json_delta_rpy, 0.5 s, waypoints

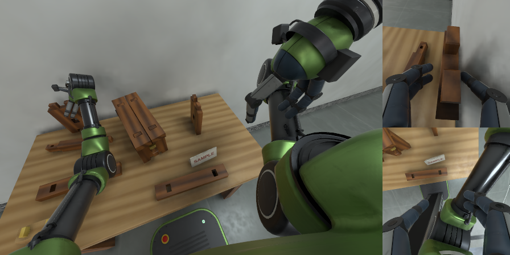R 234 -245 1190, 4 0 -100, -8 -100 0, 66, tips 0 -42 145, 12 41 147, -12 41 147. L 780 372 906, 0 68 -73, 100 0 0, 50, tips 0 34 145, 12 -33 147, -12 -33 147. Base. Camera 106 -27 1384, 59 -22 -78, -35 -94 0

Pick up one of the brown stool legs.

{"right": {"rotation": {"roll": 0.0, "pitch": -0.1, "yaw": 0.0}, "grip": 0.53, "thumb": {"thumb_x": 0.0, "thumb_y": -0.7, "thumb_z": 0.4}, "index": {"index_x": 0.0, "index_y": 0.5, "index_z": 0.0}, "middle": {"middle_x": 0.0, "middle_y": 0.5, "middle_z": 0.0}}, "left": {"position": {"x": -0.2, "y": 0.9, "z": -0.4}, "rotation": {"roll": -0.3, "pitch": 0.0, "yaw": 0.4}, "grip": 0.21, "thumb": {"thumb_x": 0.0, "thumb_y": -12.0, "thumb_z": 0.0}, "index": {"index_x": 0.0, "index_y": 12.0, "index_z": 0.0}, "middle": {"middle_x": 0.0, "middle_y": 12.0, "middle_z": 0.0}}, "base": {"forward": -0.2, "left": 0.2, "turn_left": 0.0}}
